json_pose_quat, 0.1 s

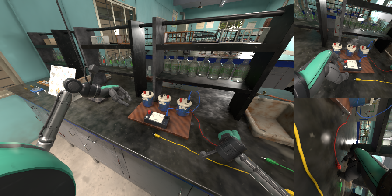R 527 -208 27, 22 -68 -70, 95 30 0, 16, tips 15 25 125, 15 69 126, 6 44 75, -10 40 66, -22 39 59. L 432 297 222, 17 -69 -70, -97 -25 0, 16, tips 15 -25 124, 15 -69 126, 6 -44 74, -10 -40 66, -22 -39 60. Base. Head 25 28. Camera 119 38 486, 76 37 -53, 42 -91 -3
{"right": {"position": [0.527, -0.208, 0.027], "rotation": [0.312, 0.544, 0.744, -0.229], "gripper": 0.016, "thumb": [0.015, 0.025, 0.125], "index": [0.015, 0.069, 0.126], "middle": [0.006, 0.044, 0.075], "ring": [-0.010, 0.040, 0.066], "little": [-0.022, 0.039, 0.059]}, "left": {"position": [0.432, 0.297, 0.222], "rotation": [0.237, 0.730, -0.565, 0.304], "gripper": 0.016, "thumb": [0.015, -0.025, 0.124], "index": [0.015, -0.069, 0.126], "middle": [0.006, -0.044, 0.074], "ring": [-0.010, -0.040, 0.066], "little": [-0.022, -0.039, 0.060]}, "base": [0.000, 0.000, 0.000], "head": [0.435, 0.487]}

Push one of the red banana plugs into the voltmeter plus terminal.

{"right": {"position": [0.525, -0.205, 0.023], "rotation": [0.310, 0.550, 0.740, -0.232], "middle": [0.006, 0.044, 0.074], "little": [-0.021, 0.039, 0.060]}, "left": {"thumb": [0.016, -0.025, 0.124], "index": [0.016, -0.068, 0.126], "ring": [-0.010, -0.041, 0.066], "little": [-0.022, -0.039, 0.059]}}
